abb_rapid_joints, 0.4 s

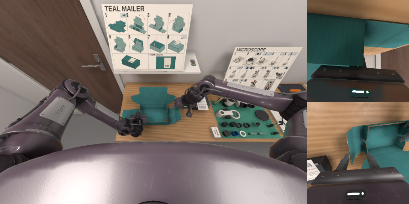R joints 67 54 -93 108 -59 -17 137, 431 -168 145, 13 20 -97, -1 98 20, 55. L joints 68 18 -147 95 21 -73 124, 445 103 48, 81 2 -59, -2 100 1, 2. Torso joints 858. Base. Head 0 60. Camera 118 -1 772, 50 0 -87, 0 -100 0
T_ROB_R: MoveAbsJ [67.0,54.2,-92.9,107.9,-58.6,-17.3,137.0], vmax, fine, tool0;
T_ROB_R: g_MoveTo 54.9;
T_ROB_L: MoveAbsJ [68.2,18.3,-147.2,95.5,21.3,-72.9,123.5], vmax, fine, tool0;
T_ROB_L: g_MoveTo 1.8;
Set_torso [857.8];
Set_base [0.0,0.0,0.0];
Set_head [-0.1,59.9];

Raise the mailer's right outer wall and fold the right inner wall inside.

T_ROB_R: MoveAbsJ [56.9,70.5,-95.6,105.0,-29.6,-6.6,116.1], vmax, fine, tool0;
T_ROB_L: MoveAbsJ [67.4,19.3,-145.6,94.6,19.5,-69.9,123.1], vmax, fine, tool0;
T_ROB_L: g_MoveTo 0.1;
Set_torso [856.7];
Set_base [-0.1,0.0,0.0];
Set_head [-0.2,59.9];
